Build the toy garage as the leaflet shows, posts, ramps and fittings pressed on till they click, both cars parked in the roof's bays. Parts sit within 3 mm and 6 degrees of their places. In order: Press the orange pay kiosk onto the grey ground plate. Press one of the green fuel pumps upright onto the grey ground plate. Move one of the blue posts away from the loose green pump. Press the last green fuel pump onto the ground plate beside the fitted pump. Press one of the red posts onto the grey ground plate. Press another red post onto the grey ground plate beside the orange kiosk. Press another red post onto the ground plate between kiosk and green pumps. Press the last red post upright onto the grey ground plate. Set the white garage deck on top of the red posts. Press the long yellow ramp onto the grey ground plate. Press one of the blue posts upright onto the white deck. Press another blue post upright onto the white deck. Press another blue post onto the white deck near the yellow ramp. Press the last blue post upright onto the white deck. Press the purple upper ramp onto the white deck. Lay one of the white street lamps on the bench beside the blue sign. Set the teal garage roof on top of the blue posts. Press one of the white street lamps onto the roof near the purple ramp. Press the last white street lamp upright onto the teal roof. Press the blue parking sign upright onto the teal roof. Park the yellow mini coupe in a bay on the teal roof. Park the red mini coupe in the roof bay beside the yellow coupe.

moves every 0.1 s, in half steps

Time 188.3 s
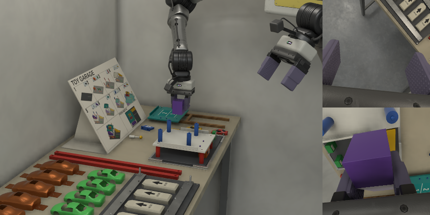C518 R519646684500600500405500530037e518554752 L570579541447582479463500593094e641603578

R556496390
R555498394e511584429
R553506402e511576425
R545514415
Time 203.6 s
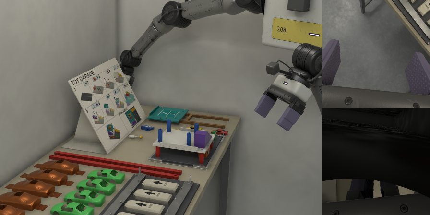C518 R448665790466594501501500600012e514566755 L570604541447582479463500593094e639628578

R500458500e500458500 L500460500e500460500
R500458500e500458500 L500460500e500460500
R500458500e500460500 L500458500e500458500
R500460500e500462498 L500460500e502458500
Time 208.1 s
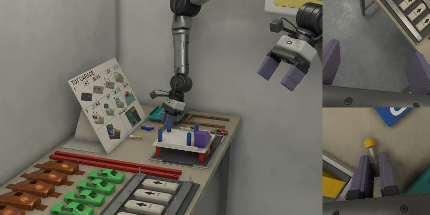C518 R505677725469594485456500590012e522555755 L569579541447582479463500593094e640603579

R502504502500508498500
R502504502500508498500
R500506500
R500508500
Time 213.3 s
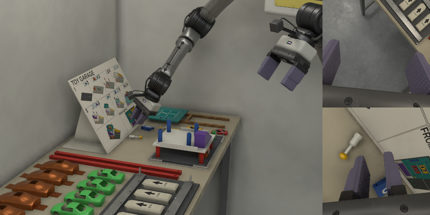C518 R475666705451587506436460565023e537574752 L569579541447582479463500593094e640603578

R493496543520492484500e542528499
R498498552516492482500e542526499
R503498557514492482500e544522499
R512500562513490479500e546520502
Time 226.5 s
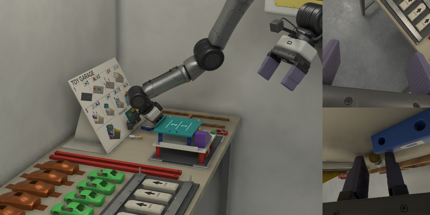C518 R502678724557577530453500588026e544599714 L570579541447582479463500593094e640603579

R502500500502500500474
hold
R500500500500500500500
hold
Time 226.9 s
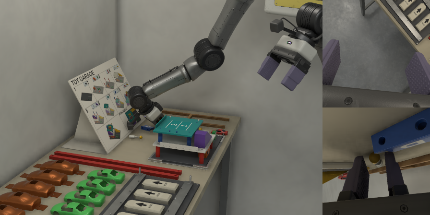C518 R502678724556577530453499588026e545599714 L570579541447582479463500593094e640603579

R500500500
hold
hold
hold
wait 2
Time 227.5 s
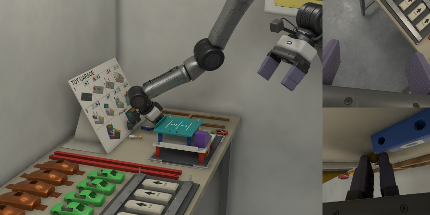C518 R502678724556577530453499588012e545599714 L570579541447582479463500593094e640603579

Le512498485
Le533490458
Le548484437
Le549478431
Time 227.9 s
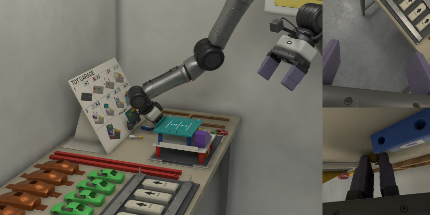C518 R502678724557577530453499588012e545599714 L570579541447582478463501593094e647601571

L500500500e547474433
Le545468433
Le545464433
Le542458435
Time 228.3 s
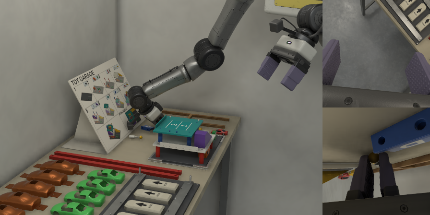C518 R502678724557577530453499588012e545599714 L569579541447582478463501593094e656594556

Le538454436
Le531458445
hold
hold
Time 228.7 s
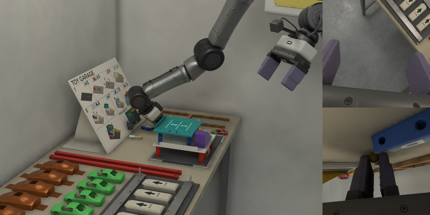C518 R502678724557577530453499588012e545599714 L570579541447582478463501593094e662586545

hold
hold
R500490500 L495506511500502500460
R500480500500500502500 L489516527500506502460
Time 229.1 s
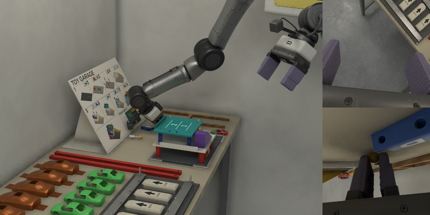C518 R502677723556577530453499588012e545599714 L569579542447582479464500593094e662586546

R502466496499500508500 L476530549500510504460
R507456489496500516500 L465542570499512506500
R513454479492500531500 L459552588499516506460
R520458472490500547500 L454558597497518506460
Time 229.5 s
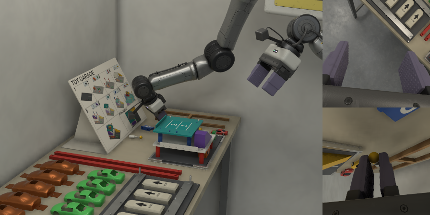C518 R503670722549583529453497588012e558602720 L563586554443580483471500596073e659592553

R527464463488500561500 L451560603497518506460
R527468457487498571500e644508506 L451560605499520508465
R530466451485494573500 L453562605499520508500
R535462446483490570500 L453562605499520508500
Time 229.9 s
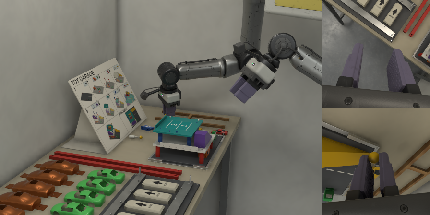C518 R509661712498598519457482589012e588603722 L551602579436576491487500599032e654599566

R540454438476488564500 L451562605501520508500
R549446428469488557500 L449562604501520508500
R558438419464488550500 L449562604501518508500
R565434413460488543500 L451562605501518506500e464512550
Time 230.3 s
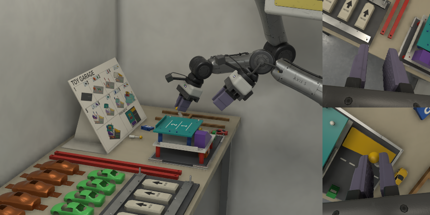C518 R518651699460592501458481589012e617596721 L542613600431573500500500600024e647604579

R565434415459490539500e599440512 L453562605501520506500
R563440417459492537500e582438524 L451560605501520508500
R553462432464494530500e556450523 L450562607501520508500
R541486449473496523500e532466520 L451562605501520506500
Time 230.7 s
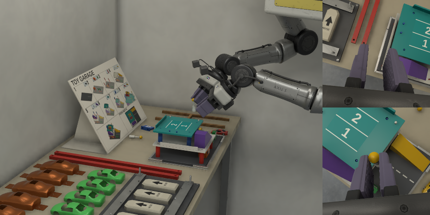C518 R533637680435571472456496590012e635584723 L530629627428568512517500599024e638605590

R522510468484498514500 L452562597501518506500
R510528487493498505500 L457562589503516506500
R503528494 L467556570503512504500
R500520498 L476548547501510504500
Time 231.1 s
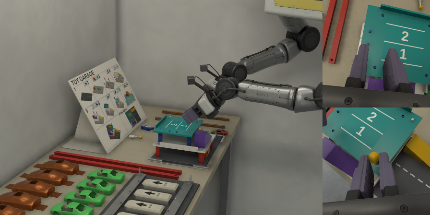C518 R536641676431564466455500589012e636583724 L520642646427565522528499596024e628604602

L489536523
R500504500 L497522506
L500510500
hold
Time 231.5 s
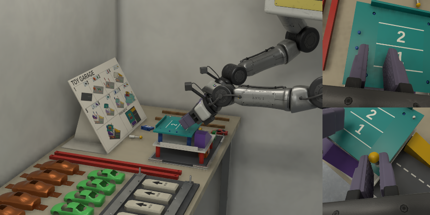C518 R536642676432564466455500589012e636583724 L519647650427564524531500595024e626603605

hold
R504502499498500500500 L500506498
R506506497 L500510498
R504506499 L500510498
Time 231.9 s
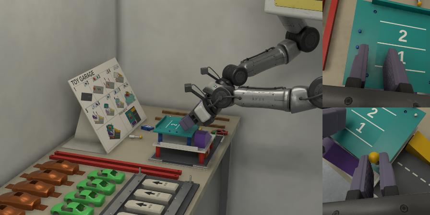C518 R536643675432564465455500589012e636583724 L519649649427564524531500595024e625603605

R500506500 L500510498
R500506500 L500508500
R500508500 L500506500
R498510500 L500508500
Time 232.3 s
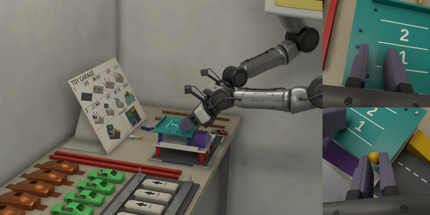C518 R536644675432564465455500589012e636583724 L519650649427564524531500595024e625603605

R496512498 L500508500
R498516498
R496520498500500498500 L502510498
R496522498
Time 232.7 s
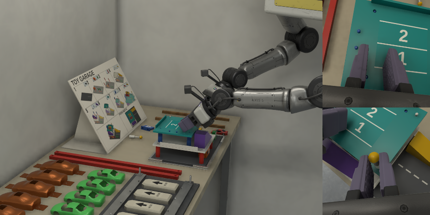C518 R536645675430562464455501589012e635583724 L518650650426563524531500595024e625602605

R498520498 L502508496
R500512498 L504506497
R504502500 L504504497
R504500500
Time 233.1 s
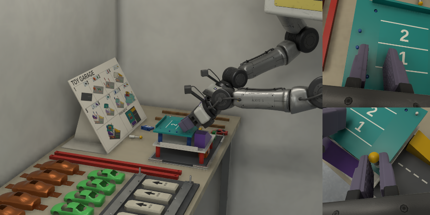C518 R536645675431563465455501589012e636583724 L519650649427564524531500595024e625603605

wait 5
R502502500
hold
hold
R502502500500500498511
hold
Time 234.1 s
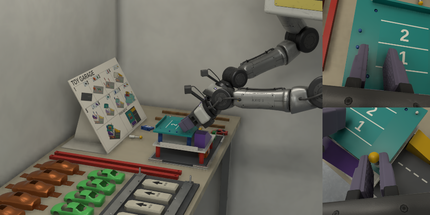C518 R536645675431564465455501589012e636583724 L519650649427564524531500595024e625603605

hold
hold
R500500500500500500500
hold
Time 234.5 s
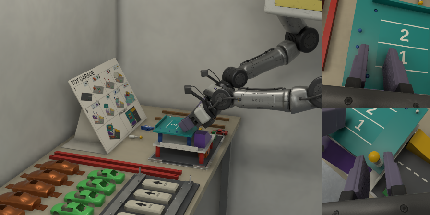C518 R536645675432564465455501589023e636583724 L519650649427564524531500595024e625603605

hold
hold
R500490500 L504496497
R500478498 L513486494
R502460498 L530476482
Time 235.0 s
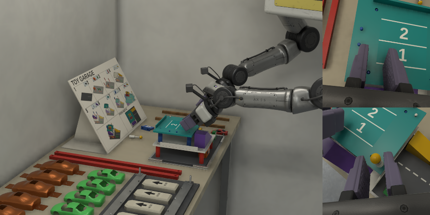C518 R536642675432564465455501589023e636583724 L521647648427564524531500595024e627603604

R501444492500496502500 L553472466
R499438472501488504500 L581472450
R494444449503480506503 L598476440e597510431
R492458416505466511500 L609480433e606502426
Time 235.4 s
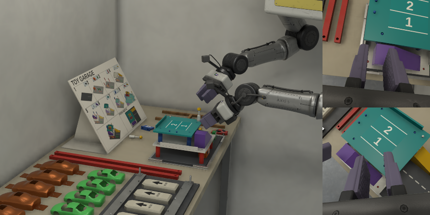C518 R536629667434562458445498583023e636582727 L539642637427564524531500595024e643606592

R489470390504454513500 L609482431500500500500e608494429
R489480378504448517500 L602484438e601488436
R490484372504446519500 L588486444
R491488378504444517500 L561490461
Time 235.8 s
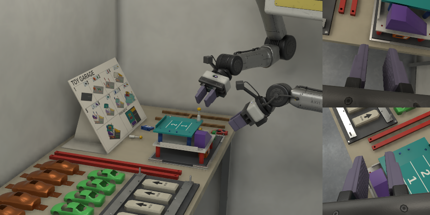C518 R534625640447557437418486556026e616593730 L560638624427565523530500595024e665604578

R494492388508442517500 L535494476
R497500413514442518500 L513498492
R500508434520442521500
R503516456525442525500 L500500500
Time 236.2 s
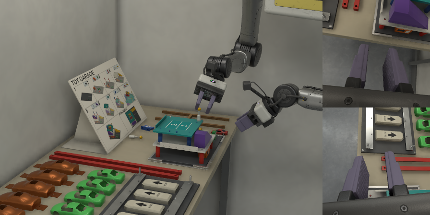C518 R533625622469559425406468514026e585600731 L563638622427564524530500595024e670602575

R504520468527444529500e377494503
R501524478524448531500e391488499
R496524487525450529500e395480499
R481526510527456526500
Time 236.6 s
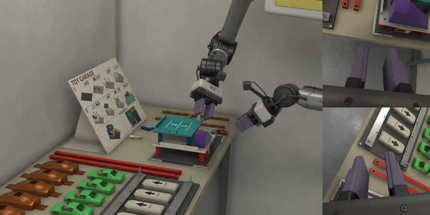C518 R533630619483568429419449471026e560598731 L563638621427564524530500595024e670602575

R468530530529462524500
R458532549533466524500
R450534560535468525500
R446534564535470527500
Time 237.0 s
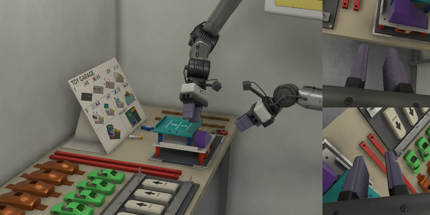C518 R523638630486582444441448439026e541588735 L563638622427564524530500595024e670602575

R443532566533470528500
R441526569531472530500
R438520577529476530500
R437512587529484524500
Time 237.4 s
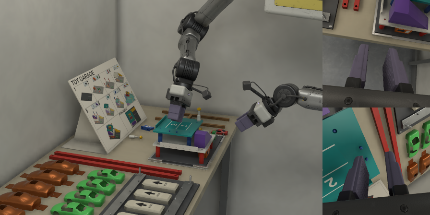C518 R510643646476589460466454418026e530578741 L563638622427564524530500595024e670602575

R434504597532488520500e471448537
R429496604534492518500
R428494610536494517500
R426492610536494517500 L500500500
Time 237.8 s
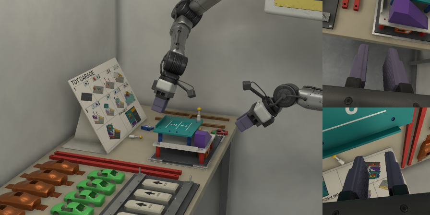C518 R494642670466592483476474406026e524565749 L563638622427564524531500595024e670602575

R426490608536492519500
R430492606534490518500
R435500599530490518500
R448516576522492515500
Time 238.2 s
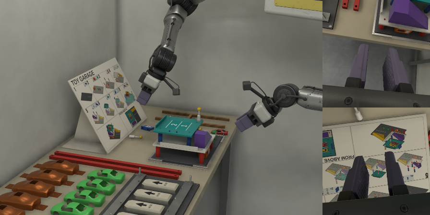C518 R479642692454589502486494401026e520553754 L563638622427564524531500595024e670602575

R463534552517494512500
R482556528509496507500
R495572511504498502500
R500580502
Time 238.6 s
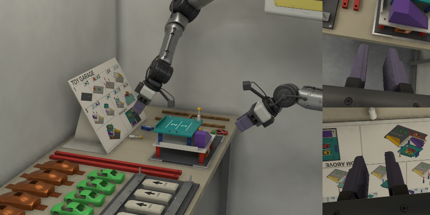C518 R476655698450587506488500401026e522559752 L563638622427564524530500595024e670602575

R500580498
R502572498
R502560500
R500544500
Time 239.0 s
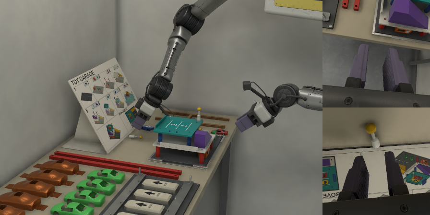C518 R476668697450587506488500401026e526570746 L563638622427564524530500595024e670602575

R500526500
R500510500
R500502500
hold
hold
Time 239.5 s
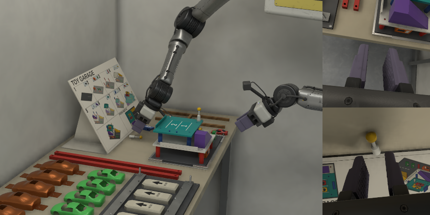C518 R476672697450587506488500401026e527573744 L563638622427564524530500595024e670602575

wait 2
R498500502
hold
R498498500
hold
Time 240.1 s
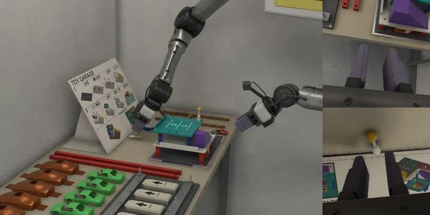C518 R475672697450587506488500401026e527573744 L563638622427564524530500595024e670602575

hold
hold
R502508500
R502518500
R504528500
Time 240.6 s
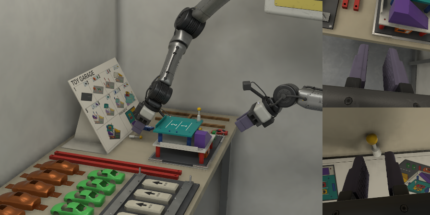C518 R476674698450587506488500401026e527574743 L563638622427564524530500595024e670602575

R504532500
R502524500
R502514500
R500506500
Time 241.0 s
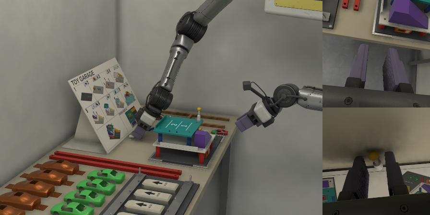C518 R476679697450587506488500401026e528577740 L563638622427564524530500595024e670602575

hold
hold
R500500500502500498474
hold
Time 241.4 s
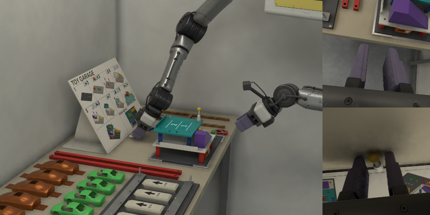C518 R476679697451587506488500401026e528578740 L563638622427564524530500595024e670602575

hold
hold
hold
hold
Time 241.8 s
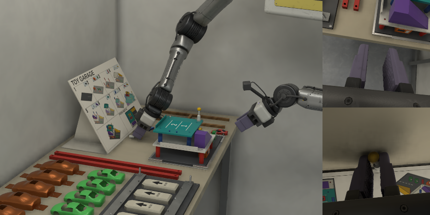C518 R476679697451587506488501401013e528578740 L563638622427564524530500595024e670602575

hold
hold
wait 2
R500490500 L491502507
R500478500 L478502513
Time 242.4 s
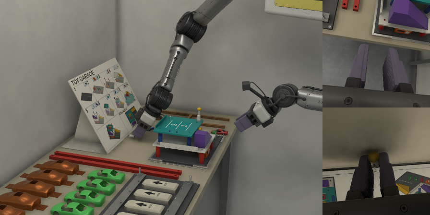C518 R476678697451587506488501401012e528577740 L563638622427564524530500595024e670602575

R500458502 L454504527
R502442500498502498500 L435506538
R508434499498508486500 L417508552
R517436496495512473500 L406510559
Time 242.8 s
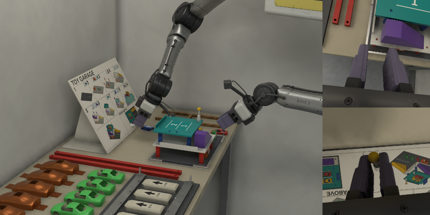C518 R478665697457590507484500401012e524569747 L547640632427564524531500595024e656606584

R531444490491520457500 L400508562
R544452487487526442500e474454513 L402508562
R551456482482530435500 L410514555
R553458478476532433500 L424518547
